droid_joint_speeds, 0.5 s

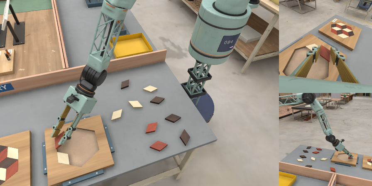R joints 76 75 82 -29 -27 15, 368 -1061 85, 38 -65 -66, -86 -51 0, 46. Torso joints 345. Base. Camera 892 -891 928, -60 25 -76, 34 94 5

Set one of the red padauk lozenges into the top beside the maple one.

[0.00, 0.07, -0.05, 0.01, -0.01, -0.01, 0.79, 0.000, 0.000, 0.000, 0.000]
